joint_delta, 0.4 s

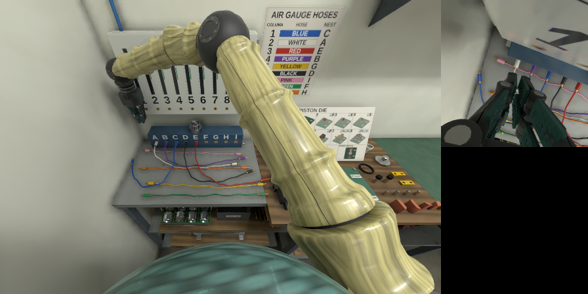R joints 119 -10 48 61 -44 -68 59, 860 238 1117, 10 -1 -100, -12 -99 0, 6. Torso joints 711. Base. Camera 131 -16 1563, 70 -14 -70, -19 -98 0

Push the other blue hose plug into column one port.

R498499517610470567453522 B500500500
